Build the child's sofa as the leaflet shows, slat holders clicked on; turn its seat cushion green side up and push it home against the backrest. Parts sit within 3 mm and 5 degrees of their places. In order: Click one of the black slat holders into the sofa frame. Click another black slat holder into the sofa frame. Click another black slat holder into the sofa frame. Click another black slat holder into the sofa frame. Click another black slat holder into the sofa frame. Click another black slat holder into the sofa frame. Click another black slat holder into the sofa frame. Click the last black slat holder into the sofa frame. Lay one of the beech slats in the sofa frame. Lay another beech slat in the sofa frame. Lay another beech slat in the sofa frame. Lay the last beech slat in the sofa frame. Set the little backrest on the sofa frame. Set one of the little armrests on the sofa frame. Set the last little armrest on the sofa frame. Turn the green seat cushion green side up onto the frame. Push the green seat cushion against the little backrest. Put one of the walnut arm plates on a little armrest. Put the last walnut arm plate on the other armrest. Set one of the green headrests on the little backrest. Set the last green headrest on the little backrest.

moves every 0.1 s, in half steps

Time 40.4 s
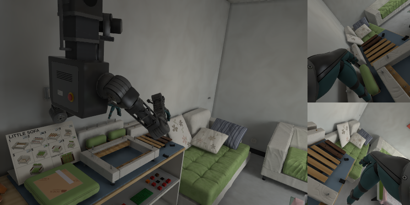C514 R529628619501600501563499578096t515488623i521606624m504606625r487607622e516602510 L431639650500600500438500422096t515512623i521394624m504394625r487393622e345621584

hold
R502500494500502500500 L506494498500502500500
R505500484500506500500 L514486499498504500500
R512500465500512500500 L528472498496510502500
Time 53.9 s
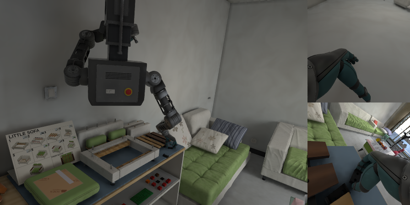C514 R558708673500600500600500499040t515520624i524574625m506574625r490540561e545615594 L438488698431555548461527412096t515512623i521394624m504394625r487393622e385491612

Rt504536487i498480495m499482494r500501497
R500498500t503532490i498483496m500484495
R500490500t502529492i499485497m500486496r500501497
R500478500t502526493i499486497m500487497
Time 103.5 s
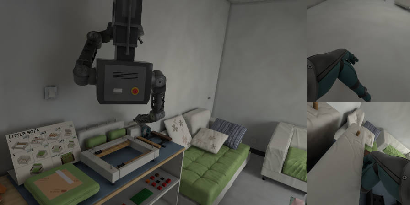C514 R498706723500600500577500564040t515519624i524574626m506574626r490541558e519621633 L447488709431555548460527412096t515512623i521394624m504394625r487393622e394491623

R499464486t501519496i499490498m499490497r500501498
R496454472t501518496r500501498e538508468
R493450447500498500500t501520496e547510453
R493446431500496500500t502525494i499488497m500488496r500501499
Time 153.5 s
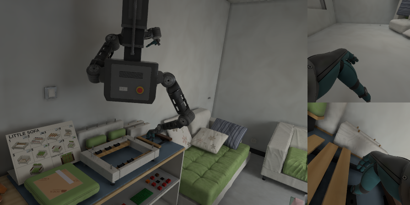C514 R510705698488598517443479579055t515512624i523582625m506582625r490540566e572615607 L494488722446555563440527425096t515512623i521394624m504394625r487393622e421491652

R487494519
R491486515
R498482506496500498500
R504482494494500496500
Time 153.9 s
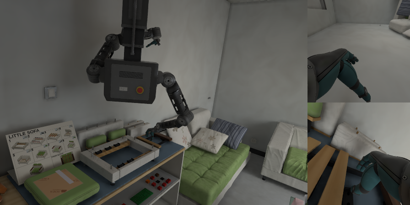C514 R508703701489598516443480580055t515512624i523582625m506582625r490540566e571616609 L494488722446555563440527425096t515512623i521394624m504394625r487393622e421491652

R515486481489500491500
R524488470485500489500
R526494468483500489500
R524502468483500489500
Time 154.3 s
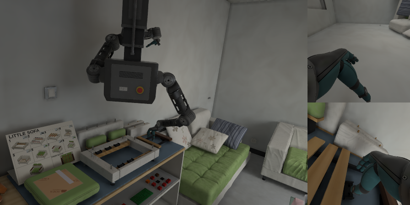C514 R512700696494599508442490581055t515512624i523582625m506582625r490540566e574614606 L494488722446555564440527425096t515512623i521394624m504394625r487393622e421491652

R518504473487500491500
R511502481490500493500
hold
R502500498
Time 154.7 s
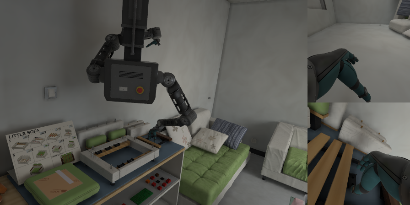C514 R515701691500600500442500581055t515512624i523582625m506582625r490540566e575613605 L494488722446555563440527425096t515512623i521394624m504394625r487393622e421491652

hold
hold
R498490498
R496478494
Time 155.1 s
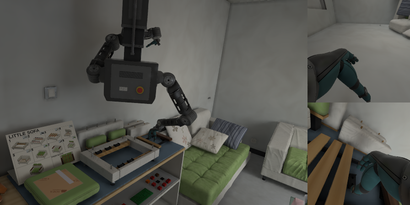C514 R515700691500600500442500581055t515512624i523582625m506582625r490540566e576613605 L494488722446555563440527425096t515512623i521394624m504394625r487393622e421491652

R491470477
R483468457
R471478428
R462488411
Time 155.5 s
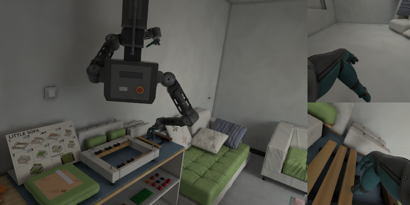C514 R511694681500600500442500581055t515512624i523582625m506582625r490540566e577612598 L494488722446555564440527425096t515512623i521394624m504394625r487393622e421491652

R457496401
R459496401
R460496403
R462498409
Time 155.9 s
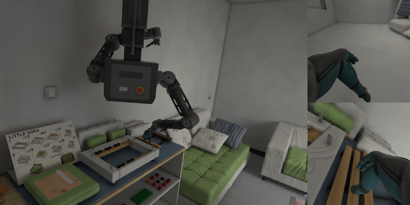C514 R503694661500600500442500581055t515512624i523582625m506582625r490540566e574611582 L494488722446555563440527425096t515512623i521394624m504394625r487393622e421491652

R470498432
R481498455
R491498479
hold
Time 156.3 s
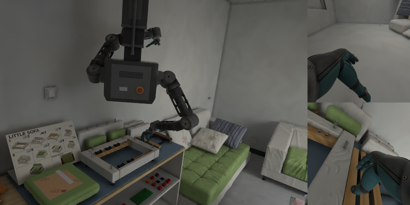C514 R500693653500600500442500581055t515512624i523582625m506582625r490540566e571610573 L494488722446555563440527425096t515512623i521394624m504394625r487393622e421491652

hold
hold
B502498502
B509492508
B520483517
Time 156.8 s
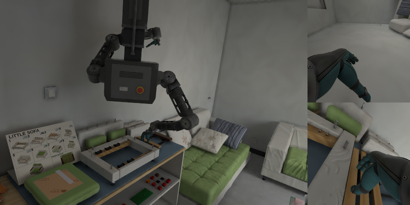C514 R500694653500600500441500581055t515512624i523582625m506582625r490540566e572610575 L494488723445555563440527425096t515512623i521394624m504394625r487393622e422491653

B530472526
B538463533
R504500500 B544457538
B546454541
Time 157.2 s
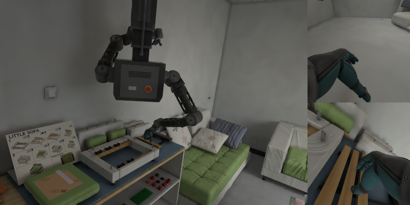C514 R507693671500600500434500575055t515512624i523582625m506582625r490540566e585610599 L495488740440555558447527420096t515512623i521394624m504394625r487393622e428491663

B545452542
B541452540
B536456536
B528463530
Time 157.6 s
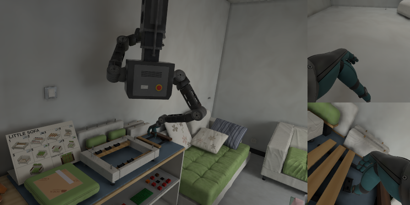C514 R515693694500600500426500568055t515512624i523582625m506582625r490540566e601610630 L495488761434555551456527414096t515512623i521394624m504394625r487393622e438491677

B520473522
B511484513
hold
hold
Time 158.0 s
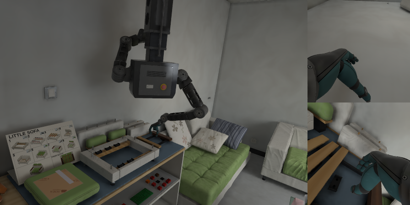C514 R518693703500600500423500564055t515512624i523582625m506582625r490540566e607610643 L495488768432555548460527412096t515512623i521394624m504394625r487393622e442491682

hold
hold
hold
hold
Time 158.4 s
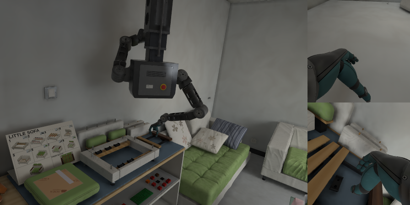C514 R518693702500600500423500564055t515512624i523582625m506582625r490540566e607610642 L495488768432555548460527412096t515512623i521394624m504394625r487393622e442491682

R497504480500494500500
R495508460500486500500
R494516443500482500500
R493524447500482500500
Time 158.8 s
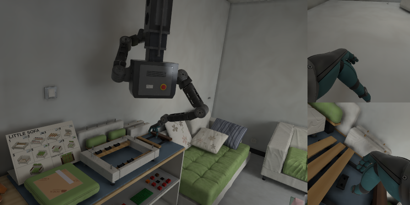C514 R517695696500600500419500558055t515512624i523582625m506582625r490540566e608609642 L495488768432555548460527412096t515512623i521394624m504394625r487393622e442491682

R494532464500488500500
R497532484
R498522498
hold
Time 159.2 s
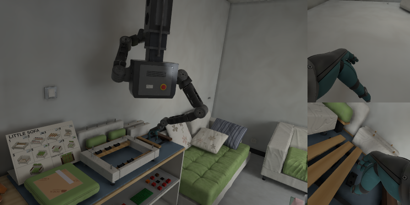C514 R516701691500600500416500554055t515512624i523582625m506582625r490540566e607609641 L495488768432555548460527412096t515512623i521394624m504394625r487393622e442491682

hold
hold
R500516500500498502500
R500532502
R500538502
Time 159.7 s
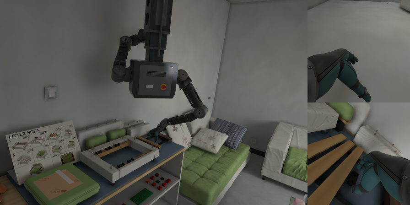C514 R516704691500600500415500553055t515512624i523582625m506582625r490540566e606610643 L495488768432555548460527412096t515512623i521394624m504394625r487393622e442491682

R498530500
R500518498
hold
hold
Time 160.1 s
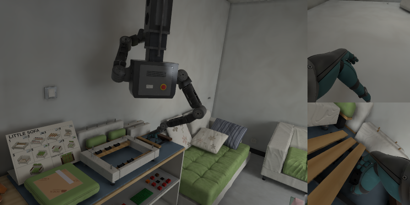C514 R516708691499600500415499553055t515512624i523582625m506582625r490540566e605612643 L495488768432555548460527412096t515512623i521394624m504394625r487393622e442491682

Rt500506500i500494500m500494500
Rt500504500i500498500m500498500
Rt501517498i500492499m500492498r500500498
Rt500504500i500495500m500495500r499500500
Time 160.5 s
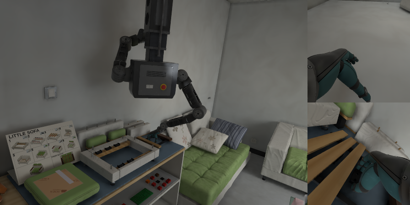C514 R516708691499600500415499553045t515518624i523578625m506578625r490540566e605612643 L495488768432555548460527412096t515512623i521394624m504394625r487393622e442491682

Rt500498500r500500501
Rt500510499i500495500m500495500r500501500
Rt502529493i499489498m499490497r500500497
Rt504544484i498483496m499484494
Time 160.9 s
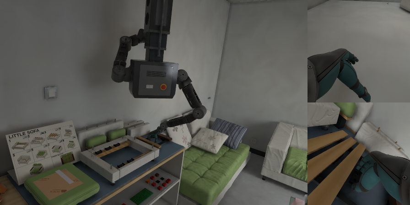C514 R516708691499600500415499553041t515520624i524576625m506576625r490541564e605612643 L495488768432555548460527412096t515512623i521394624m504394625r487393622e442491682

Ri498482495m499482493r500500497
Rt504541484i498478494m500479492r500500497
hold
Rt504538486i498478495m499479493r500500497
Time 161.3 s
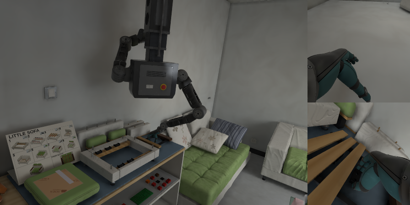C514 R516708691499600500415499553040t515521624i524576625m507576625r490540561e605612643 L495488768432555548460527412096t515512623i521394624m504394625r487393622e442491682

Rt503535488i498481496m499482494r500501497
Rt503532490i499483497m499484495
R500494500t502528492i499485497m500486496r500501497
R500484500t502526492i499486497
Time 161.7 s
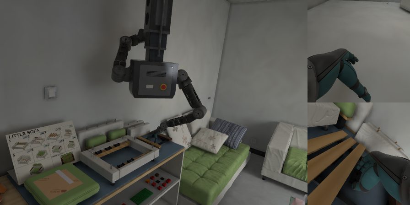C514 R516707691499600500415499553040t515521624i524576625m506576625r490542557e605612643 L495488768432555548460527412096t515512623i521394624m504394625r487393622e442491682

R500468498500498500500t502525493m500487496r500501498
R498452496t502524494i499487498
R495440484500492500500t502527492i499486497r500501499
R490434465500486500500t503529492m499486496
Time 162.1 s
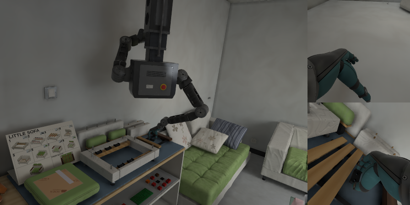C514 R515697689499600500413499550040t515520624i524575625m507575625r490543556e609609643 L495488768432555548460527412096t515512623i521394624m504394625r487393622e442491682

R486438443500478500500t503530491i499485497
R479446422500470500500t503532490i498484497m499484495
R476456406498464500500
R473460400498460500500
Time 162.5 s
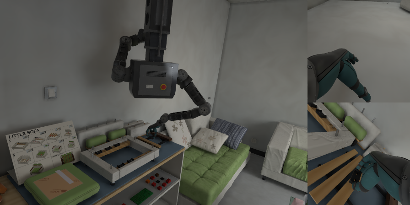C514 R512688675500600500406500534040t515520624i523575625m506575625r490543556e614604643 L495488768432555548460527412096t515512623i521394624m504394625r487393622e442491682

R473460396500460500500
R473460396500458502500
R473464396500458502500
R473468398500460500500
